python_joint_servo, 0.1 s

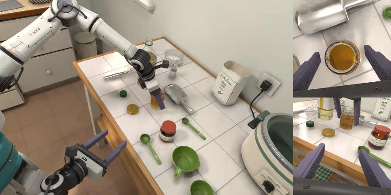R joints 87 7 -113 103 -14 -28 -75, 427 246 76, 34 89 -30, 94 -35 1, 77. L joints -44 127 15 85 -76 43 47, 553 524 46, 34 19 -92, 49 -87 0, 99. Torso joints 385. Camera 577 -125 721, -8 69 -72, 98 20 7
right.servo_j([1.514, 0.122, -1.979, 1.792, -0.248, -0.484, -1.309])
right.gripper.move(0.077)
left.servo_j([-0.767, 2.220, 0.260, 1.485, -1.320, 0.758, 0.814])
left.gripper.move(0.099)
torso.move(0.385)

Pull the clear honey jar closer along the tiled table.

right.servo_j([1.513, 0.122, -1.978, 1.791, -0.249, -0.483, -1.309])
left.servo_j([-0.772, 2.222, 0.263, 1.481, -1.316, 0.758, 0.811])
left.gripper.move(0.059)
